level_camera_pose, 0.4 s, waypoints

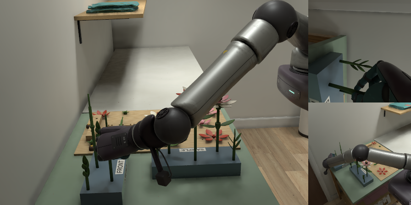R -129 416 778, -24 59 77, -96 -3 -27, 0, tips 17 37 124, 17 55 126, 6 45 63, -10 43 55, -22 42 50. Base. Camera 532, -1 33 94, 100 4 0
R468604444476559577404497473000t500500500i500500500m500500500r500500500l500500500 B500500500

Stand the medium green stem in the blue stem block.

R468607445t500511496i501488496m500500501r500499500l501499500 B499500500
